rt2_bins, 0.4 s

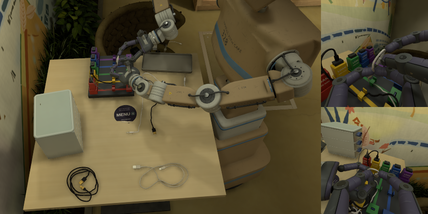R 516 -210 162, 93 0 -37, 4 -99 10, 16, tips 0 -16 146, 0 16 147. L 545 -212 118, 30 -93 -20, -94 -32 8, 0, tips 0 8 130, 0 -7 131. Base. Camera 686 729 1124, -20 -53 -82, -94 34 1

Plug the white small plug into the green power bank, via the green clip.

0 132 126 125 145 122 104 222 128 128 128 128 128 128 128 128 127 125 143 128 254 128 128 128 128 128 128 128 128 128
